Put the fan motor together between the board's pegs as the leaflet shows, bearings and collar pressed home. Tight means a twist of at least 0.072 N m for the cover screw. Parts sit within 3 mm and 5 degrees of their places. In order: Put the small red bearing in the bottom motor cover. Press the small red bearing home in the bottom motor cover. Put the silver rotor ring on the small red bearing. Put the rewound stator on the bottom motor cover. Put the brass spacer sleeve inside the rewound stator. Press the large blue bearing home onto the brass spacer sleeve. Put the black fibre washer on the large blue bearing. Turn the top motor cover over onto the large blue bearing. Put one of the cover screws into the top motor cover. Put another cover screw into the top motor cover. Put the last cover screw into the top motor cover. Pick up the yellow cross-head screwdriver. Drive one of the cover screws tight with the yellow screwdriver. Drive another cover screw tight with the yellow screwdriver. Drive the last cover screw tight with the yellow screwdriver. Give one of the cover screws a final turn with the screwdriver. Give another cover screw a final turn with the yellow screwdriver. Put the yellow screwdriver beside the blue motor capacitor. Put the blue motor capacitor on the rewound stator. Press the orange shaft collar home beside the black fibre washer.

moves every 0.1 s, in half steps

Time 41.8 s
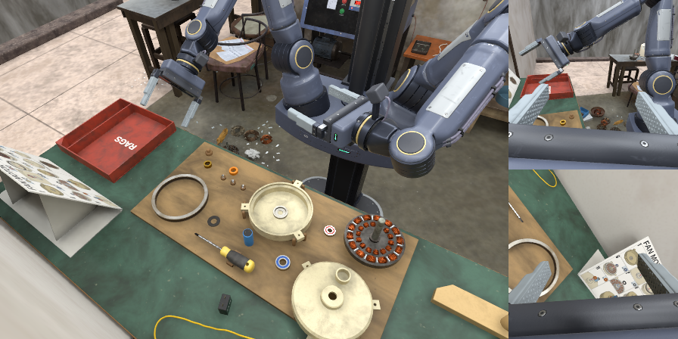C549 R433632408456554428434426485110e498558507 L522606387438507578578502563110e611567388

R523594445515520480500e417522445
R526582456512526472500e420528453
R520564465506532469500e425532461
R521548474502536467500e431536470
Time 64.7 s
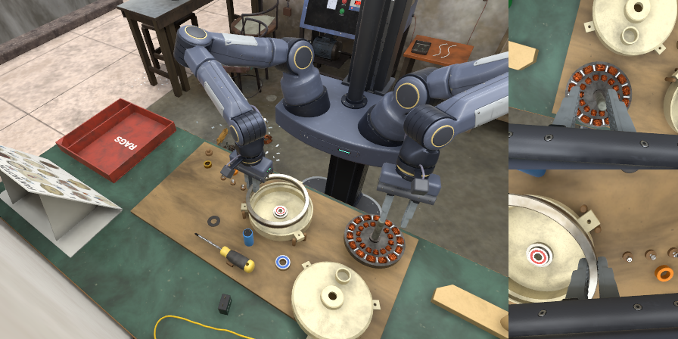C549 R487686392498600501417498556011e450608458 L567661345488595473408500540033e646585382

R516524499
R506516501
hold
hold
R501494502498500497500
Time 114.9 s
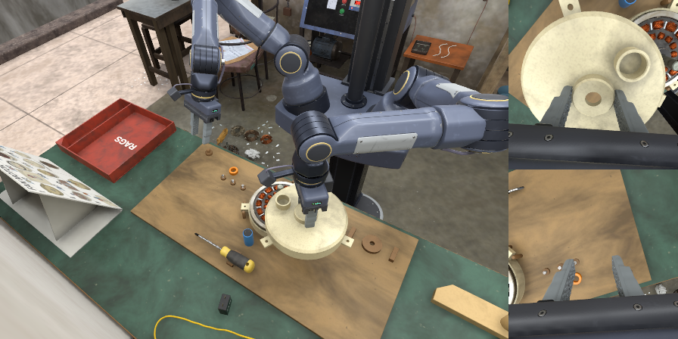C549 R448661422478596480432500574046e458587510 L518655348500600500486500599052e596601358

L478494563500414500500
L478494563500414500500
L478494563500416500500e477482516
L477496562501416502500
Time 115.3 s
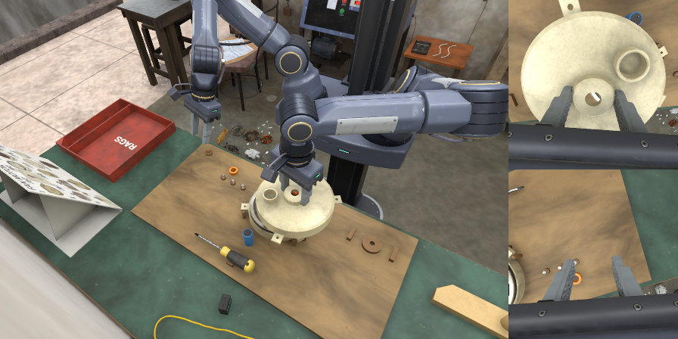C549 R449661422478596480432500574046e458587510 L512655363501600500426500567052e591596362

L477496559500414500500
L481496554500414500500
L484498547498416501500
L486502543498422501500
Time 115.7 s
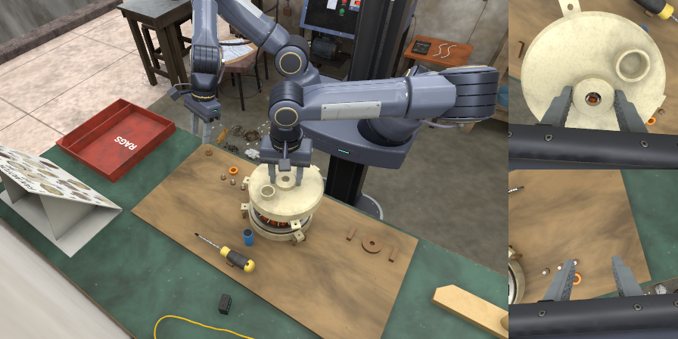C549 R448661422478596480432500574046e458587510 L508655373500600500401500512052e586591366

L486512543500442500500
L486526543500468500500
L492538527500488500500e480518492
L498544511500496500500e488524486
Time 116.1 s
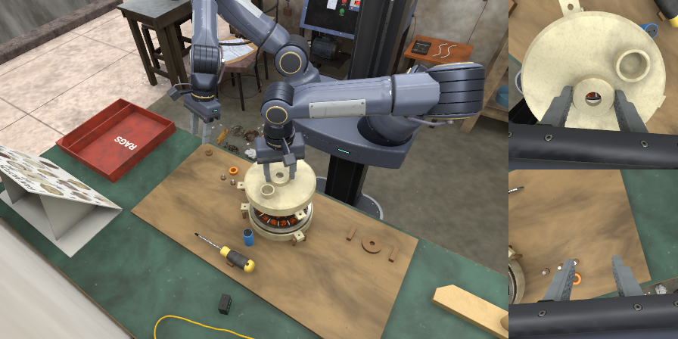C549 R448661422478596480432500574046e458587510 L505662380500600499400500490052e582591368

L503540501e494520487
L503532501
L504514502
hold
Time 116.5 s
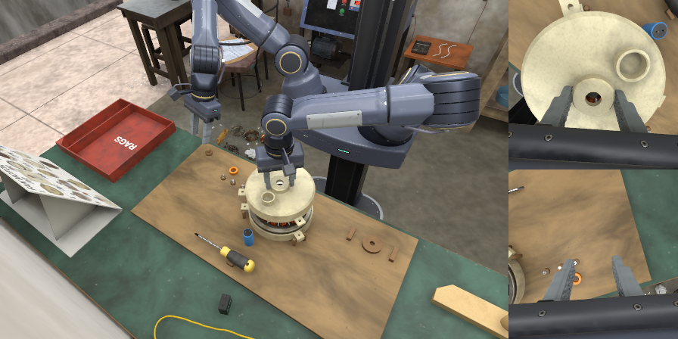C549 R448661422478596480432500574046e458587510 L505668380500600500401500490052e580594366

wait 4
L503496501
hold
L504496499
hold
hold
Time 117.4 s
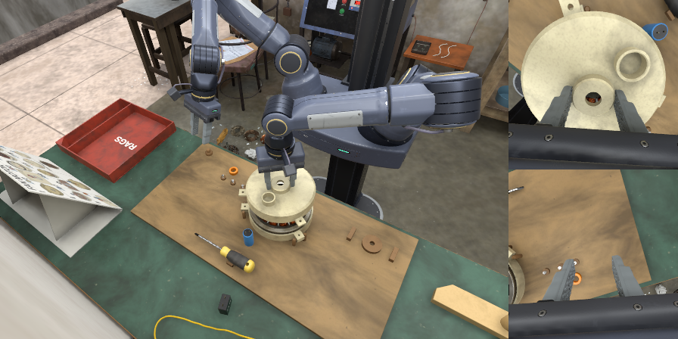C549 R448661422478596480432500574046e458587510 L505668380500600500401500490052e581594366

hold
L501502502501500502500
L501510502
L501518502
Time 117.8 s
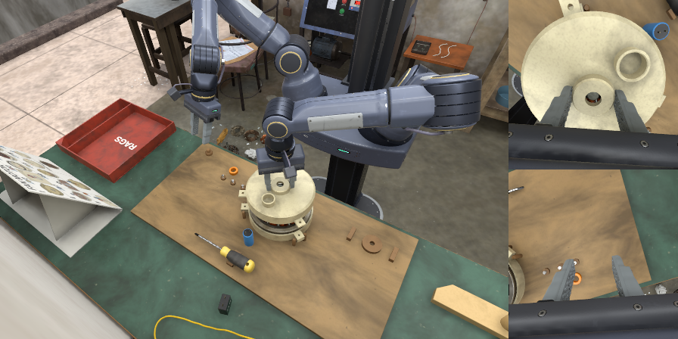C549 R448661422478596480432500574046e458587510 L505670380500600500401500490052e581594365

L501520502
L501524502
L503526501
L503528501
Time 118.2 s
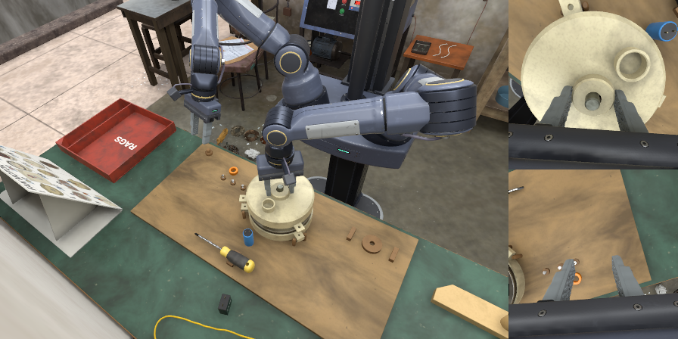C549 R448661422478596480432500574046e458587510 L505676380500600500401500490052e580597365

L503526501
L504522502
L504518502
L503516501
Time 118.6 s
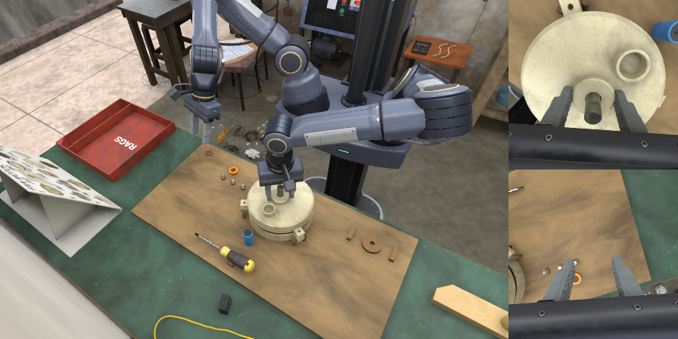C549 R448661422478596480432500574046e458587510 L505682380500600500401500490052e578599364

L503516501
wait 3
L503500501500500500510
hold
hold
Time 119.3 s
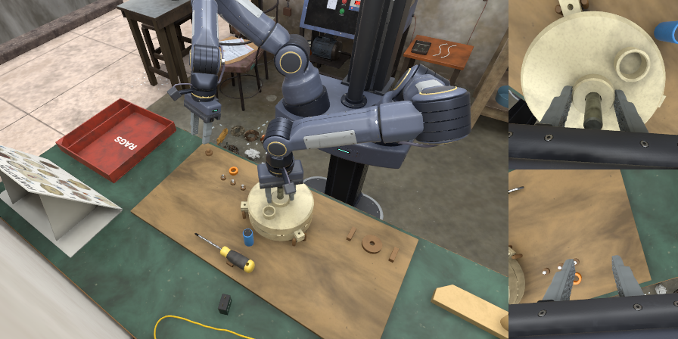C549 R448661422478596480432500574046e458587510 L505684380500600500400500490052e578600363

hold
hold
hold
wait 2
R522510490500496500474 L503474501
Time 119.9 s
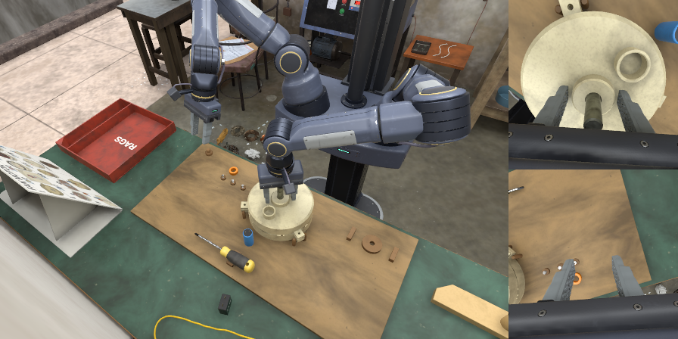C549 R448661422478596480432500574046e457587510 L505684380500600500400500490062e578600363

R545522477500490500500 L506448498
R567534464500484500500 L517426486
R582542456502482499500e471528435 L534418472500502500500e549466505
R587548453502480499500e467536423 L553428457494510502500e565468504
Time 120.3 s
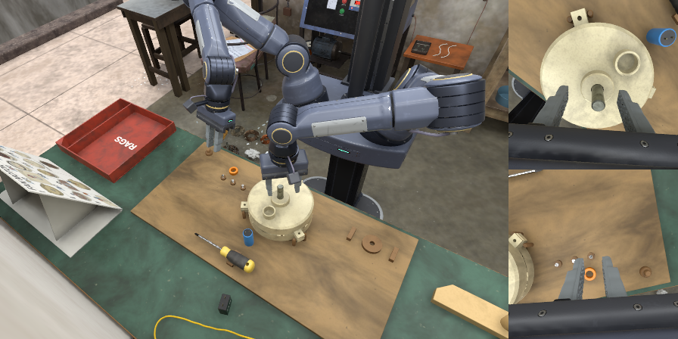C549 R460668416480596479426500567020e453589501 L508671378500600500400500490062e584594365

R587554453501478497500e469540415 L567442442487520502500e578466505
R578562459501482497500e473542414 L578462433484526501500e585470505
R562570467502488499500e478544418 L579478432484526501500
R538572481500494500500e482546438 L580490429484526501500
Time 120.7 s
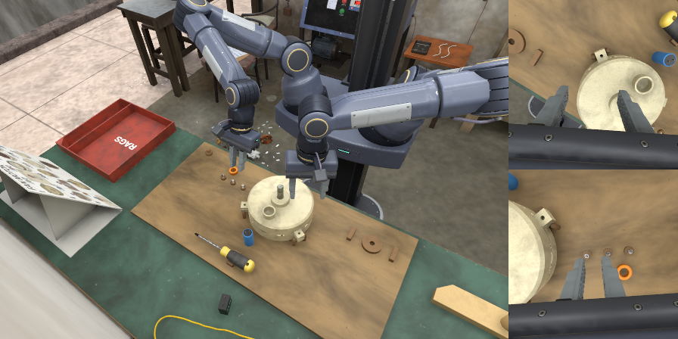C549 R475679407484596478418500558020e448598483 L521662366498600492400498505062e602588366

R514566495e484542465 L580494429485524503500
R502554503e486536483 L581496430485524503500
R501536502 L581498430485522503500
R501516502 L581498430487522502500
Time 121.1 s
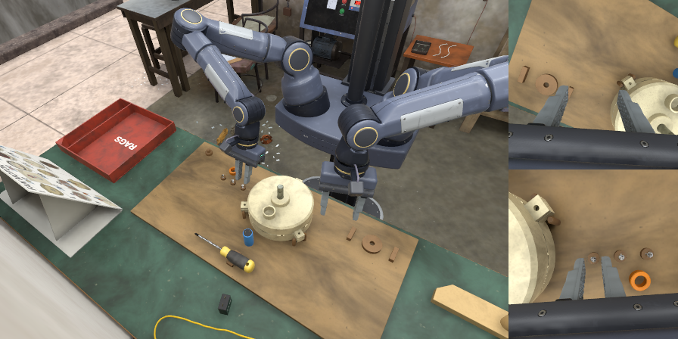C549 R478693406485596477417500556020e445605478 L540661349492598480403497525062e620584370

R501504502 L578498433487522502500
L570498440487520502500
L560498449488516501500e550502519
L543498461491512501500
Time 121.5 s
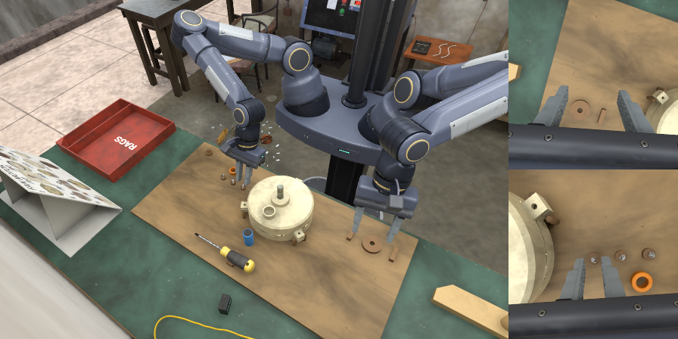C549 R478694406484596477417500556020e445606477 L554661336488596473408499538062e633583376

L528500474494508502500
L515498487
L506498498
hold
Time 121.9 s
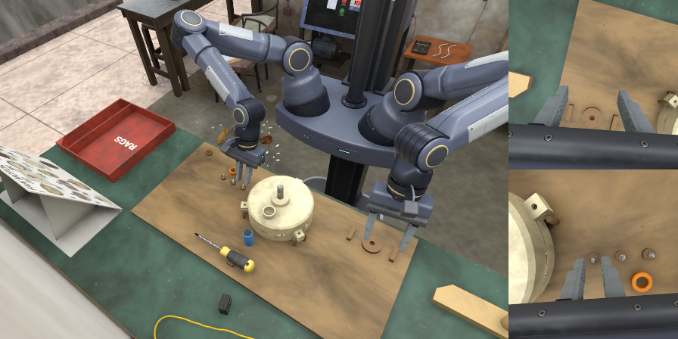C549 R478694406484596477417500556020e445606477 L558661332486595471409500542062e636583377

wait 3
L499498503
L498498504
hold
hold
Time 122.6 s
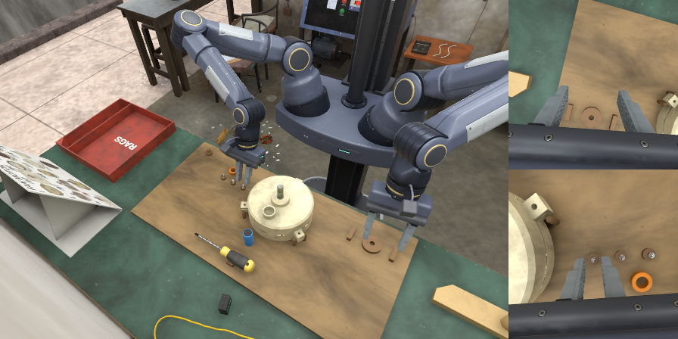C549 R478694406484596477417500556020e445606477 L558661332486595471409500542062e636583377

hold
R501510502
R499520503
R499524503
R499520503
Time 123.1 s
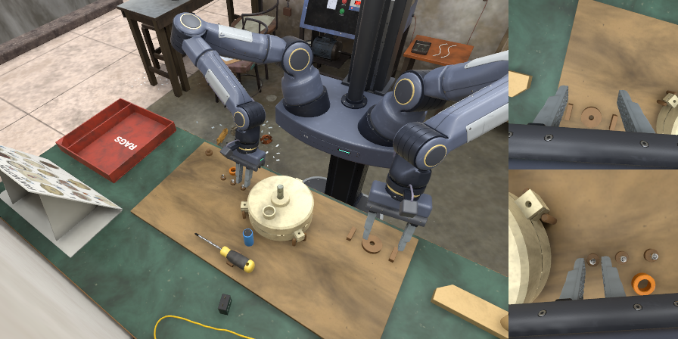C549 R478697406484596477417500556020e444608476 L558661332486595471409500542062e636583377

R501512502
hold
hold
R501498502500500500480
hold
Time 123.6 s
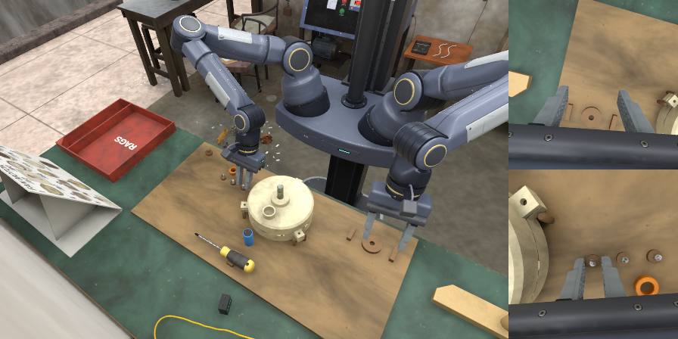C549 R478699406484596477417500556020e444609476 L558661332486595471409500542062e636583377

hold
hold
hold
hold
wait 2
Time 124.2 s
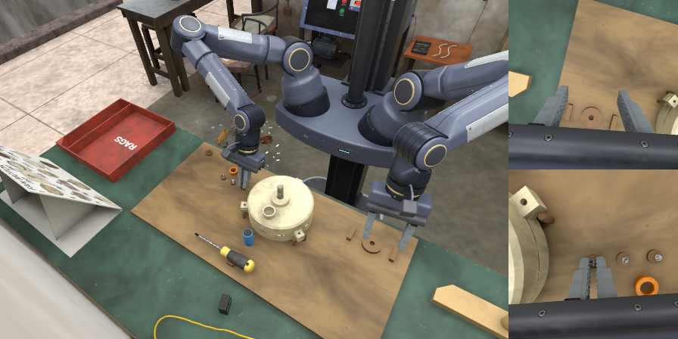C549 R478699406484596477417500556008e444609476 L558661332486595471409500542062e636583377

R501472502
R506444501e510468515
R523418499e518452512
R545414498e523450499
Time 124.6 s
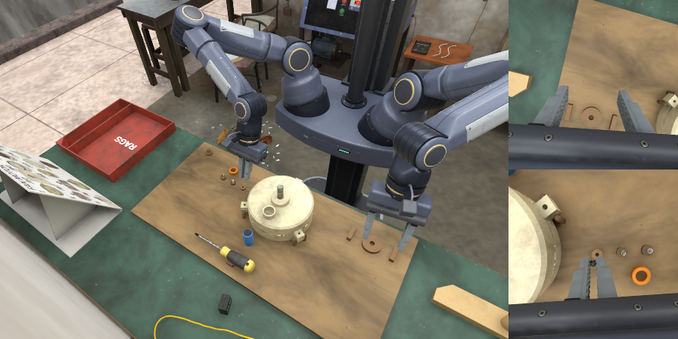C549 R481687406484596477418500557008e446603478 L558661332486595471409500542062e636583377

R572424495e528456474
R592448493e529470446
R604472490e529482425
R610488491e535494409
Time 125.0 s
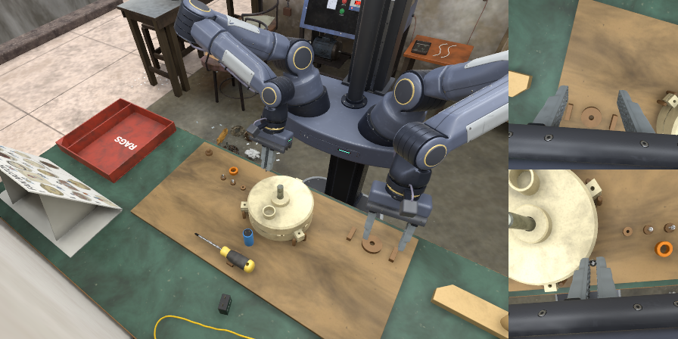C549 R500677404484596477417500556008e452595468 L558661332486595471409500542062e636583377

R611502492e541502400
R605510491e547506402
R580524494e540516417
R551538497
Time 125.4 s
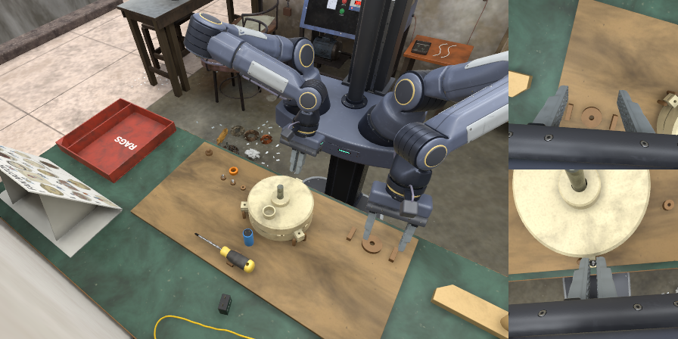C549 R519681402484596478417499556008e461597449 L558661332486595471409500542062e636583377

R522540500
R507534503
R499520503
hold
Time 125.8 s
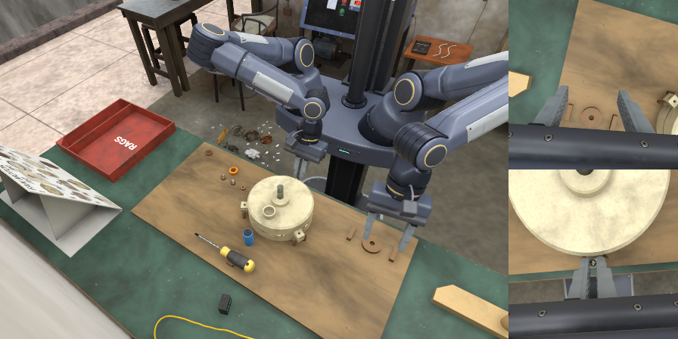C549 R520687402484596477417500556008e463601443 L558661332486595471409500542062e636583377

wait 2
R499502506
R499506506
R498510504
R499510503
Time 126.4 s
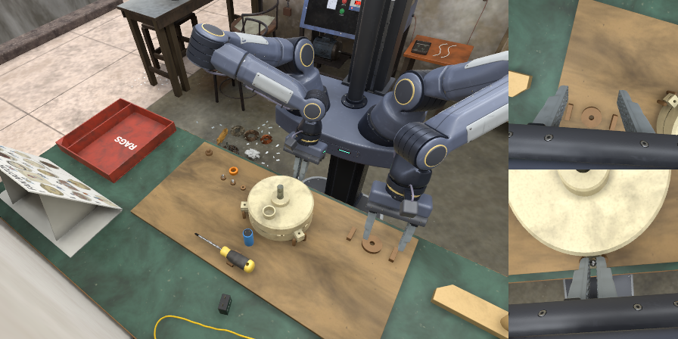C549 R520688402484596477417500556008e463601443 L558661332486595471409500542062e636583377

R499510503
R501510502
hold
hold
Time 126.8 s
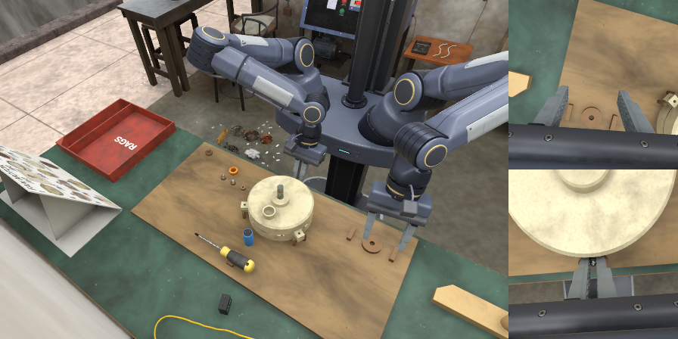C549 R520690402484596477417500556008e463602442 L558661332486595471409500542062e636583377

R499498503
hold
R499498503500500500510
R499500503500500500508
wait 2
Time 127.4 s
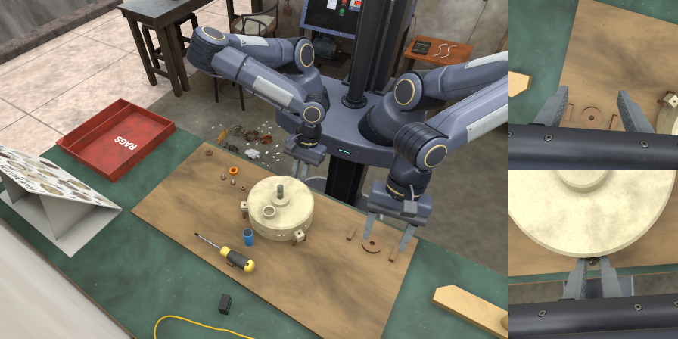C549 R520690402484596477417500556016e463602442 L558661332486595471409500542062e636583377

hold
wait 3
R499472503e496490512
R495448503500498500504e490476528
R466440506503488498500
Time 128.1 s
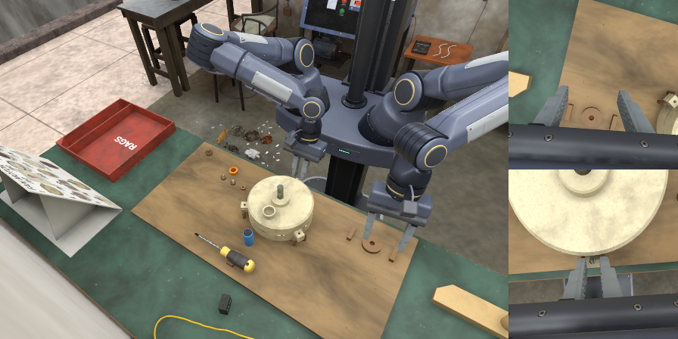C549 R520685402485596477417500556016e462600445 L558661332486595471409500542062e636583377

R435456511509476496500
R409474516514468495500e445500600
R399490518517464496500e447516597
R394498519517464496500e454524589
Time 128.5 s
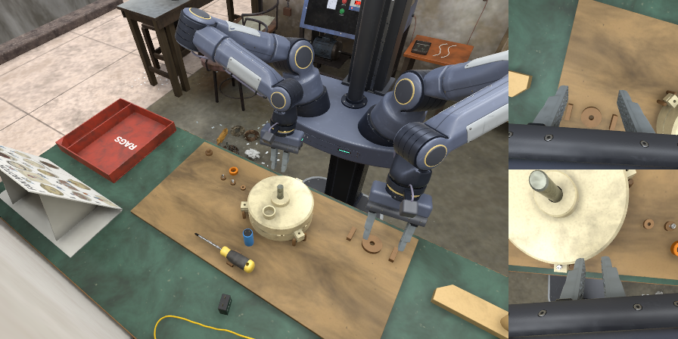C549 R503679405492598484407498538020e452599464 L558661332486595471409500542062e636583377

R396500518517464496500e464526575
R394500519517462496500e470526569
R397504519515462497500e477526555
R403514518515464497500e481528540
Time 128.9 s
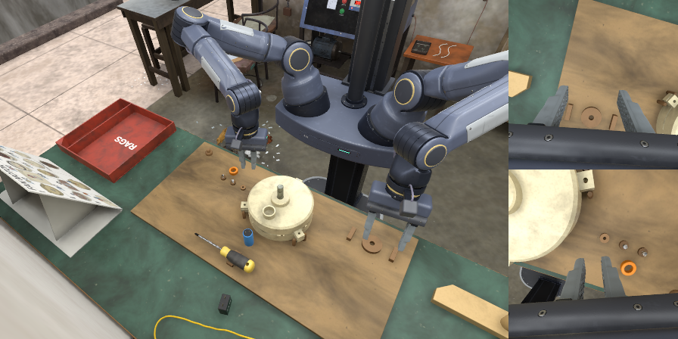C549 R483679408498600493401499515020e445604479 L558661332486595471409500542062e636583377

R416530516512470497500e483536521
R451548509509482499500e485538506
R479560505503492501500
R498554501
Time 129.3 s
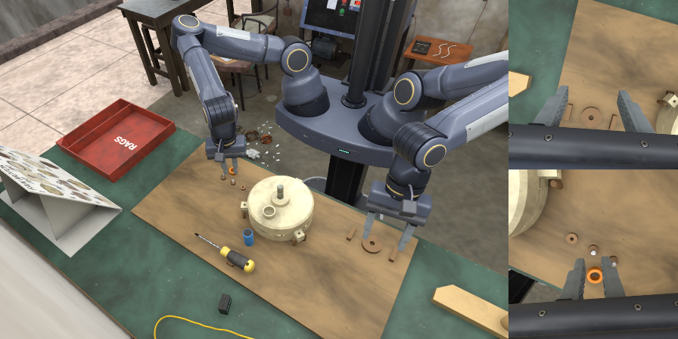C549 R469688410500600500400500497020e442612481 L558661332486595471409500542062e636583377

R501538502
R503518501
hold
hold
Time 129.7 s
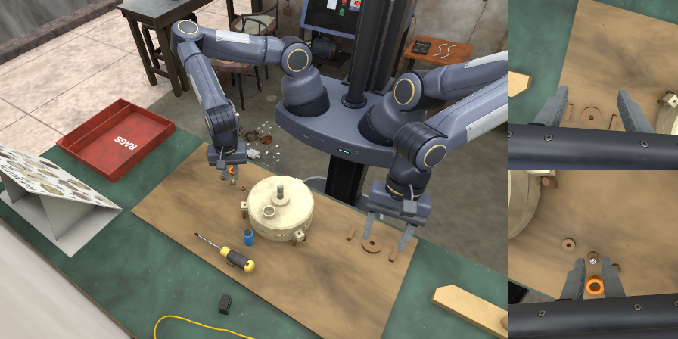C549 R469694410500600500400500497020e442614481 L558661332486595471409500542062e636583377

R501498502
R501500502
R501510502
R501520502
R501522502
